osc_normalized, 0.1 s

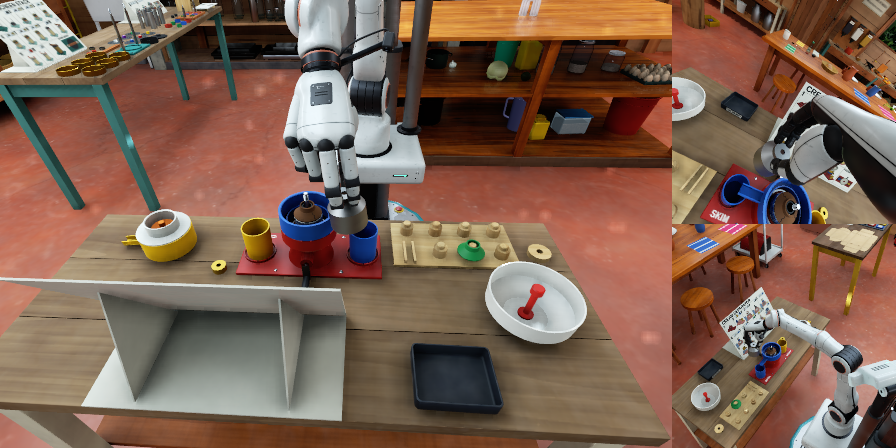R 656 -55 969, 4 12 -99, 100 -2 4, 28, tips 21 40 177, 34 87 178, 8 92 178, -15 61 80, -31 59 72. Camera 1170 -39 1328, -76 -5 -65, -5 100 -2

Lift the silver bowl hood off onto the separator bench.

[0.062, 0.085, -0.106, -0.025, 0.000, 0.000, 0.80, 0.000, 0.000, 0.000, 0.000, 0.000, 0.000, 0.000, 0.000, 0.000, 0.000, 0.000, 0.000, 0.000, 0.000, 0.000]
